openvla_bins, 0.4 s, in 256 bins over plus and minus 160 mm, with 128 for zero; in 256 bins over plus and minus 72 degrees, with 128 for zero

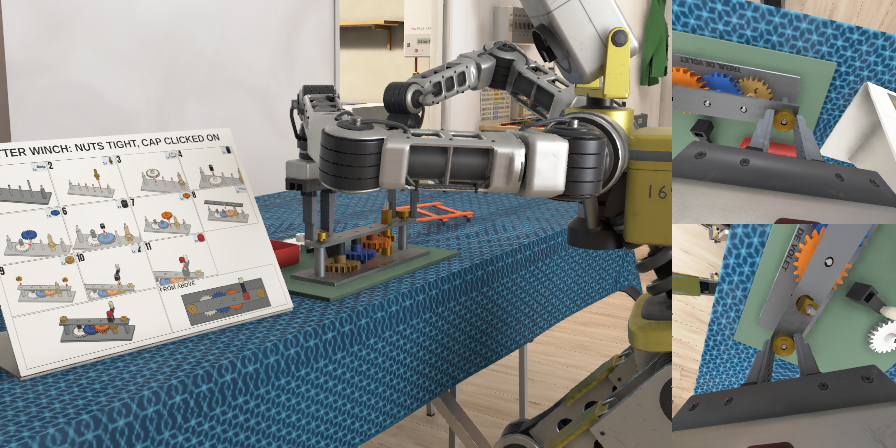R 126 -26 1625, 1 98 18, -100 2 -5, 28. L -28 12 1424, 0 98 19, -64 15 -75, 28. Base. Camera 367, 0 -98 -19

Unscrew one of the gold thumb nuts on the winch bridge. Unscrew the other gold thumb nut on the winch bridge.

128 128 128 128 44 112 2 128 128 128 128 44 113 2 128 128 128
